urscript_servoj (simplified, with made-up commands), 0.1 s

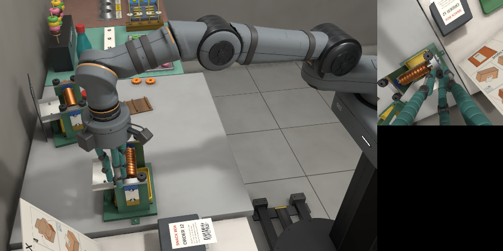R joints 17 -24 70 35 -26 90 -32, 721 20 143, -1 0 -100, -22 98 1, 21. Torso joints 760. Base. Camera 650 662 821, -12 -76 -64, -99 16 0
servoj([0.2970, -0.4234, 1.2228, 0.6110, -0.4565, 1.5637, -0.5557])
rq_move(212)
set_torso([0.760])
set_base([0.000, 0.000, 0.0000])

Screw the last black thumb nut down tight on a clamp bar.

servoj([0.2785, -0.3953, 1.2314, 0.5936, -0.4575, 1.5821, -0.1026])
rq_move(228)
